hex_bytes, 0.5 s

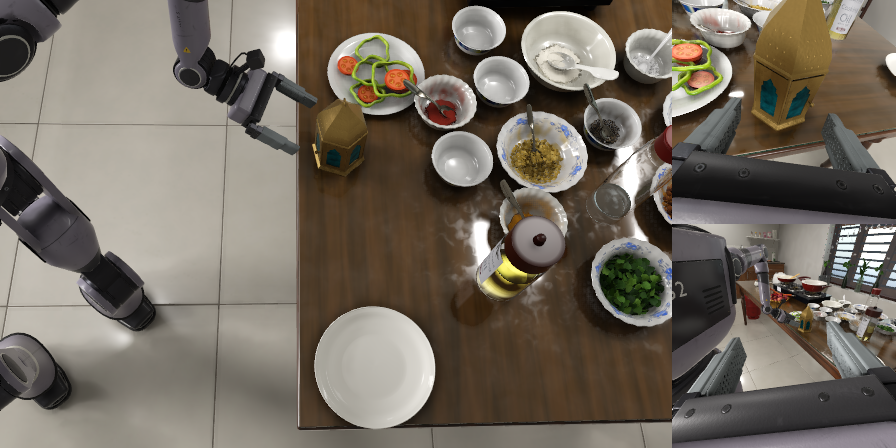R -416 688 21, 48 7 88, 86 -24 -45, 94. L -6 997 591, 87 42 -27, -29 -1 -96, 94. Camera 1825, 6 93 37, 100 -6 0

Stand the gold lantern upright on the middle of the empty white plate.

8008008018008008000008707E698E7B880581E007
